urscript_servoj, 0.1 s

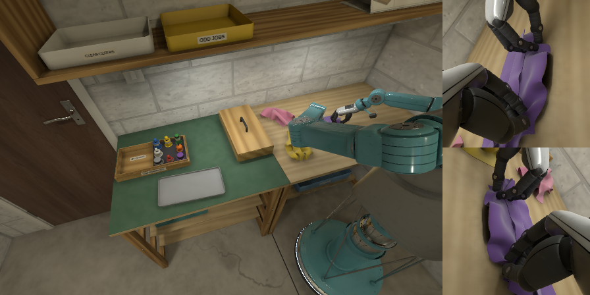R joints 46 32 -59 76 65 -45 -22, 528 -141 814, 1 1 -100, 62 78 2, 0, tips 17 41 122, 21 55 124, 4 56 123. L joints 61 15 -85 67 59 -36 3, 531 0 814, 1 -1 -100, -62 79 -2, 0, tips 16 -41 122, 21 -55 124, 4 -56 124. Torso joints 361. Base. Camera -122 687 1609, 65 -14 -75, -28 -96 -6
servoj([0.8090, 0.5533, -1.0349, 1.3269, 1.1267, -0.7813, -0.3821]) # right
rq_move(255) # right
set_thumb([0.017, 0.041, 0.122]) # right
set_index([0.021, 0.055, 0.124]) # right
set_middle([0.004, 0.056, 0.123]) # right
servoj([1.0717, 0.2664, -1.4806, 1.1611, 1.0324, -0.6284, 0.0552]) # left
rq_move(255) # left
set_thumb([0.016, -0.041, 0.122]) # left
set_index([0.021, -0.055, 0.124]) # left
set_middle([0.004, -0.056, 0.124]) # left
set_torso([0.361])
set_base([0.000, 0.000, 0.0000])

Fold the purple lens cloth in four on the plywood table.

servoj([0.8089, 0.5461, -1.0371, 1.3116, 1.1321, -0.7803, -0.3922]) # right
set_thumb([0.018, 0.055, 0.117]) # right
set_index([0.020, 0.044, 0.120]) # right
set_middle([0.005, 0.052, 0.122]) # right
servoj([1.0678, 0.2596, -1.4837, 1.1464, 1.0398, -0.6258, 0.0457]) # left
set_thumb([0.017, -0.056, 0.116]) # left
set_index([0.021, -0.046, 0.121]) # left
set_middle([0.004, -0.052, 0.123]) # left
set_base([0.000, 0.000, -0.0001])
